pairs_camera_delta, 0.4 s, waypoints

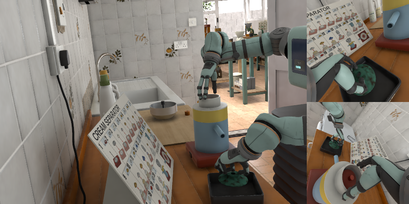R 202 -30 1131, 8 97 24, -61 24 -75, 80, tips 12 -7 104, 20 84 106, 5 87 105. L 231 210 905, 23 80 55, 94 -5 -33, 18, tips 13 -18 91, 14 -59 92, 5 -38 53. Base. Camera 502, -10 -97 -23

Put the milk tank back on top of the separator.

R: position x=-15 y=-33 z=+50 rotation rx=+3.1 ry=-9.6 rz=-2.1 grip=-8 thumb thumb_x=+1 thumb_y=+2 thumb_z=+0 index index_x=+0 index_y=+4 index_z=-1 middle middle_x=+0 middle_y=-18 middle_z=+0 | L: position x=+0 y=-1 z=+0 grip=-15 thumb thumb_x=+1 thumb_y=-9 thumb_z=-3 index index_x=+2 index_y=+12 index_z=-5 middle middle_x=+0 middle_y=+0 middle_z=+0
